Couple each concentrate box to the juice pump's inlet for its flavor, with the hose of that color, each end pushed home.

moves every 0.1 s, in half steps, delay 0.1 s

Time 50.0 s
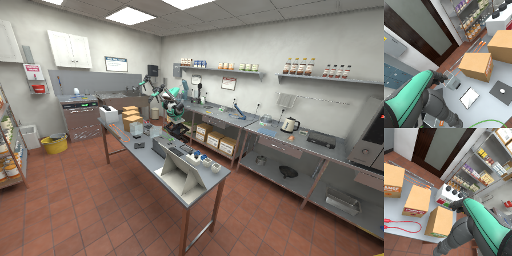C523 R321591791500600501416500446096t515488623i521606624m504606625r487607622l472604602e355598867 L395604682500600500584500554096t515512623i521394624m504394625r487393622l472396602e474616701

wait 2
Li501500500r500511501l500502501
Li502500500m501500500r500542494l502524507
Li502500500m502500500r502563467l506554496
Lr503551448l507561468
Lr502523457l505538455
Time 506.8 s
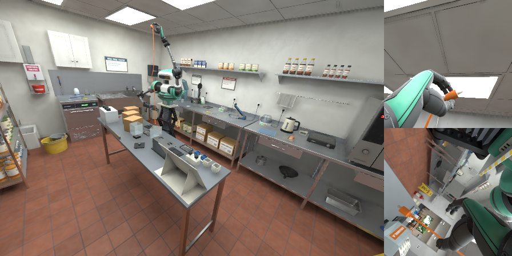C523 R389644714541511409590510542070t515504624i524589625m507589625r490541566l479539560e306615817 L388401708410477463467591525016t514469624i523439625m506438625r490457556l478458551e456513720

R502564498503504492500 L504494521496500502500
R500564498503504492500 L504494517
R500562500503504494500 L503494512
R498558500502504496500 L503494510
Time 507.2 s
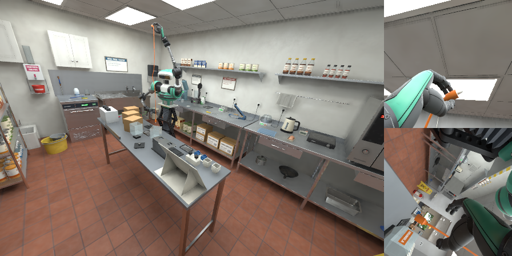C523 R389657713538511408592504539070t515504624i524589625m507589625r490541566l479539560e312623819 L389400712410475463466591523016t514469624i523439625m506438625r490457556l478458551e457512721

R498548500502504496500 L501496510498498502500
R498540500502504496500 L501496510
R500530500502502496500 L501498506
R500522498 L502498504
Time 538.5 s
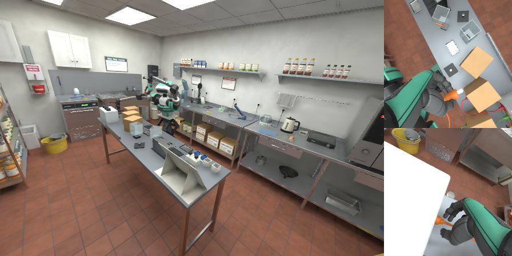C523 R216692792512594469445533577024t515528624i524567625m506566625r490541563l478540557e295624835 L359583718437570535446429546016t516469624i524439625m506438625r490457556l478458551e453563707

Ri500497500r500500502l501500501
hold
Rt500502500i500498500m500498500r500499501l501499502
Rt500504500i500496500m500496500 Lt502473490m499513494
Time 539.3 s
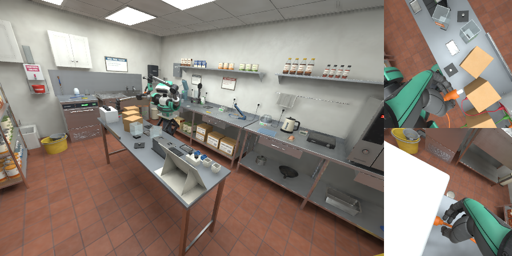C523 R216692792512594469445533577011t515533624i524560625m506559625r490540566l479539560e295624835 L359583718437570535446429546016t515469624i524439625m505438625r490457556l478458551e453563707

Rt499503500i500495500m500495500
Rt499504500i500495500m500495500
Ri500495500m500495500
Rt500505500i500495500m500495500
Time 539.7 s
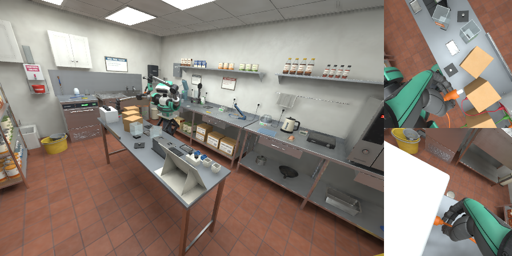C523 R216692792512594469445533577003t515536624i524554625m506554626r490540566l479539560e295624835 L359583718437570535446429546016t515469624i524439625m505438625r490457556l478458551e453563707

Ri500499500m500494500
Rt500503499i499498499m500497499
Rt501515495i498491497m499491495r500500499l500500499
Rt502523492i497488496m499488493r500500497l500500497
Rm499489494l501500497 Lt501473489i498513495
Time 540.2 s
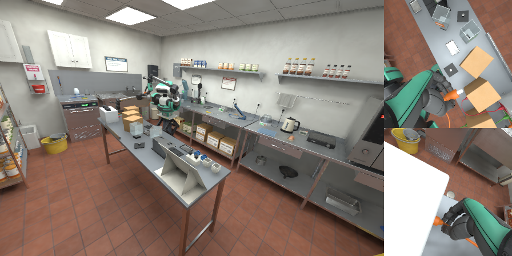C523 R216692792512594469445533577001t515537625i524553626m507552626r490540566l479539559e295624835 L359583718437570535446429546016t515469624i524439625m505438625r490457556l478458551e453563707

Rr500500497
Rr500500497l501501498
R500498498i497488496l500500498
R498498496r500500497l500500498
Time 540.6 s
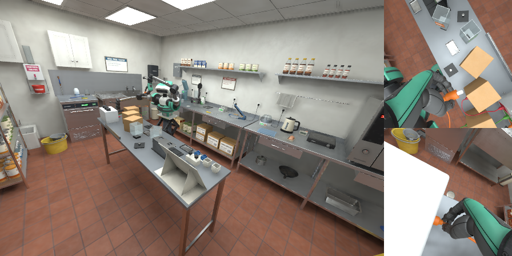C523 R216692792512594469445533577000t515540624i524552626m508551626r490540562l479539556e295624835 L359583718437570535446429546016t513469624i524440625m505438625r490457556l478458551e453563707

R497498492r500500497l500500498
R495498487t502523490i496486494m497488493l500501498 Lt505474490
R493498485t503527488i495485493m497486492r500501498l500501498
R490498483t504532485i495483493m496483491l500501498
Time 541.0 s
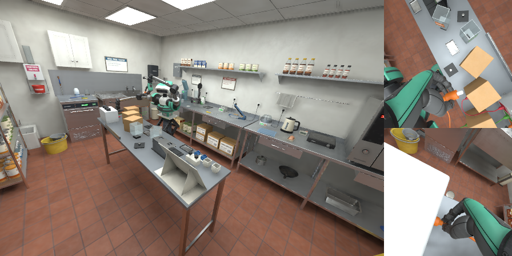C523 R216692792513594469446533577000t515539625i524551626m508551626r490540559l479540553e295625834 L359583718437570535446429546015t513469624i524440625m505438625r490457556l478458551e453563707

R488498483t505534482i496480491m496482490r500501498
R490498485t507537480i499477490m497481489l500501499
R488498481t507539478i497476489m497480487r499501499
R486496476i495477489
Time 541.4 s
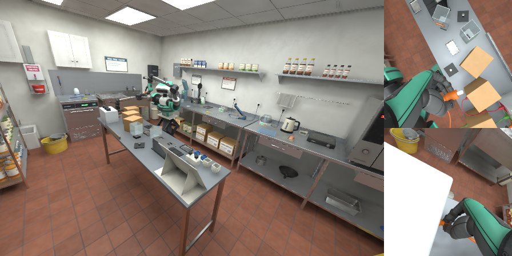C523 R215692792513594469446532578000t513540624i522553626m506550626r491541557l478541551e294625832 L360583718437570535446429546015t514469624i524440625m505438625r490457556l478458551e453563707

R486496476r499502499
R487494474
hold
hold
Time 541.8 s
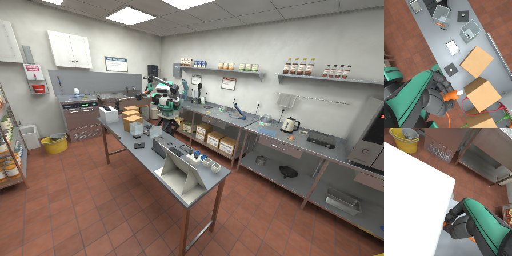C523 R215692791513594470446532578000t512541624i524552626m506550626r490543556l478542551e294625830 L360582719437570535447429546015t514469624i524440625m505438625r490457556l478458551e453563707

hold
hold
R492496483 Lt505473489
R497498492
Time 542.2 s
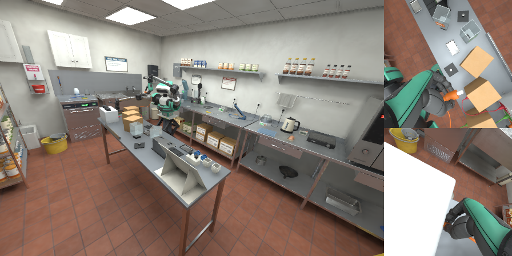C523 R214692791513594470446532578000t512541624i524551626m506550626r490543556l478542551e294625830 L360582719437570535447429546015t514469624i524440625m505438625r490457556l478458551e453563707

R502500498
R504500502
R504500502
Rt508537480i493479490m497481488
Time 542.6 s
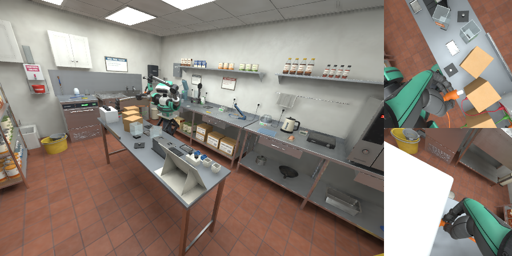C523 R215693792512594469445533577000t512541624i524551626m506550626r490543556l478542551e295625833 L359583718437570535446429546015t514469624i525439625m505438625r490457556l478458551e453563707

Rt506526487i496489495m498489492r500499502l500500501
Rt504503497i499503499m500505498r500499504l501498505
Rt502487500i500514499m499516499r501497507 Li497514495m501514493
Rt501483501i500516499m498518500r500498507l501498506
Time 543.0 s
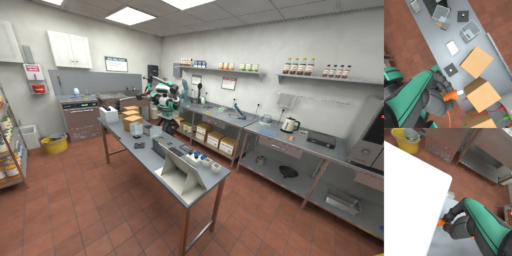C523 R216693792513594469445533577000t514541623i524553626m509551625r490542558l478541553e295625834 L359583718437570535446429546015t514469624i525439625m505438625r490457556l478458551e453563707

Rt502483501i500515499m498514501r500499505
Rt500492501i500506500m499505501
Rt500499500i500501500r500500502l500500502
Rm500499500l500500501
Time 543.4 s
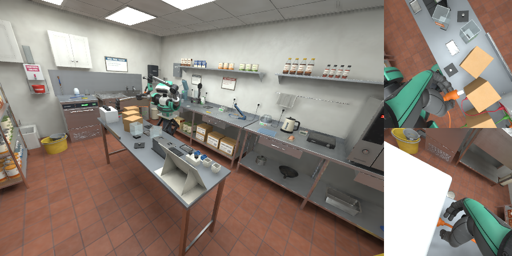C523 R215693792513594469445533577030t515524624i524569625m506569625r490540565l479539559e295625834 L359583718437570535446429546016t515469624i525440625m507438625r490457556l478458551e453563707

Rt500502500
hold
R500500500 Lt505473489
R500498500
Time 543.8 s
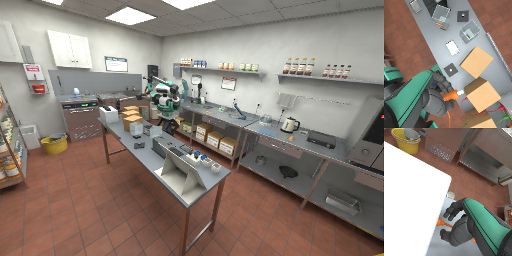C523 R215693792512594469445533577028t515525624i524568625m506568625r490540566l479539560e295625834 L359583718437570535446429546016t515469624i525440625m507438625r490457556l478458551e453563707

R498486504
R499472510500498500500
R504464517500490502500
R514462520500482504500
